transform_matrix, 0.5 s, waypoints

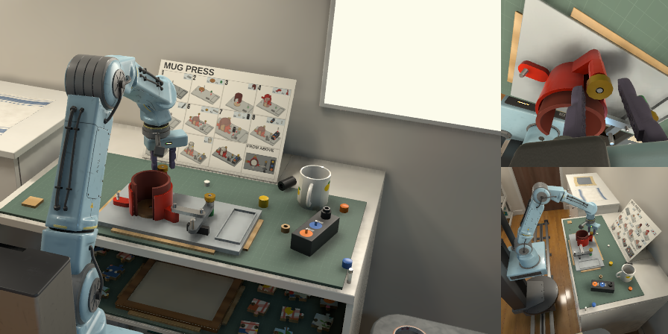R 559 22 978, -1 0 -100, 64 -77 0, 35. Base. Camera -823 -572 1762, 86 22 -46, 27 -96 5
matrix: 0.768 0.640 -0.006 0.559 0.640 -0.768 0.000 0.022 -0.005 -0.004 -1.000 0.978; gripper: 0.035
base: 0.000 0.000 0.000

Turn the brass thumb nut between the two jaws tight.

matrix: 0.812 0.583 -0.007 0.561 0.583 -0.812 0.000 0.020 -0.005 -0.004 -1.000 0.978; gripper: 0.022
